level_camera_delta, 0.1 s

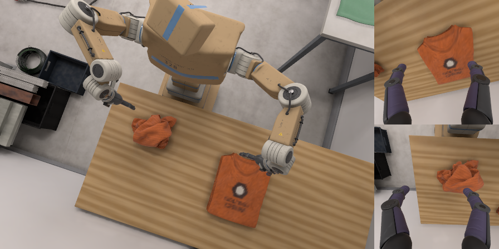R -300 913 186, -1 100 -3, 95 0 -32, 115, tips 0 -66 147, 0 66 147. L 312 955 -84, -7 99 -11, 80 -1 -60, 126, tips 0 75 146, 0 -74 147. Base. Camera 1216, 0 99 10, 100 0 0

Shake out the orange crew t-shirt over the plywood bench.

R535530477495500501485t500508499i500491499 L500500500
